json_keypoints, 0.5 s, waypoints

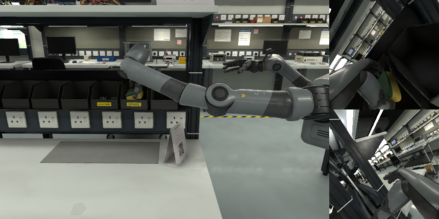R 559 -90 343, 36 89 -29, 93 -34 14, 96, tips 17 -13 122, 29 106 124, 6 107 125, -18 107 121. L 738 411 274, 30 1 -95, -68 70 -20, 72, tips 16 -1 123, 27 -89 125, 6 -90 125, -16 -82 121. Camera -110 1066 526, 68 -67 -30, -70 -71 0
{"right": {"points": [515.5, -195.9, 377.9, 504.9, -70.1, 335.1, 613.0, -109.0, 351.4], "thumb": [16.8, -12.7, 121.9], "index": [29.1, 105.9, 123.5], "middle": [5.6, 107.0, 124.6], "ring": [-18.0, 106.8, 121.1]}, "left": {"points": [702.3, 409.4, 388.4, 706.5, 442.9, 264.5, 769.4, 378.6, 283.3], "thumb": [16.1, -1.3, 123.0], "index": [27.5, -89.5, 124.8], "middle": [5.6, -89.9, 124.8], "ring": [-15.7, -82.2, 121.0]}}

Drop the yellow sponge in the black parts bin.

{"right": {"points": [516.0, -195.7, 377.0, 505.5, -70.0, 334.1, 613.6, -108.9, 350.5]}, "left": {"points": [707.1, 405.1, 363.1, 714.2, 435.5, 241.1, 766.8, 381.6, 254.7], "thumb": [17.0, -7.0, 123.8], "index": [27.3, -85.8, 125.1], "middle": [5.6, -86.7, 124.4], "ring": [-16.1, -82.0, 121.0]}}
